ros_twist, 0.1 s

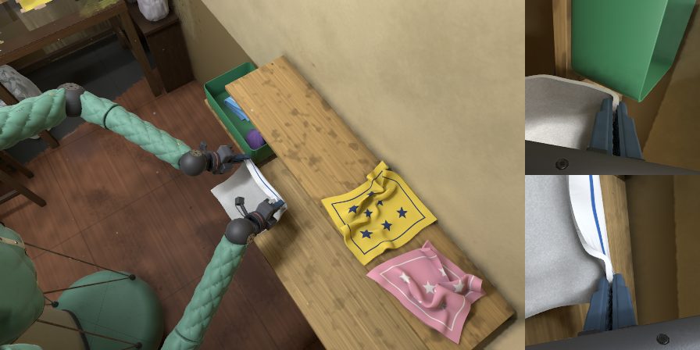R 884 -183 875, 84 20 -51, 49 11 86, 3. L 883 34 876, 85 -14 -50, 50 -8 86, 3. Base. Camera 595 -554 2079, 23 37 -90, 84 -55 -2

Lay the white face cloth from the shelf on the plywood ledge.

right_twist: {linear: {x: -0.028, y: 0.002, z: -0.042}, angular: {x: 0.00, y: 0.00, z: 0.00}}
right_gripper: {position: 0.001}
left_twist: {linear: {x: -0.033, y: 0.001, z: -0.053}, angular: {x: 0.00, y: 0.00, z: 0.00}}
left_gripper: {position: 0.003}
cmd_vel: {linear: {x: 0.000, y: 0.000}, angular: {z: 0.00}}
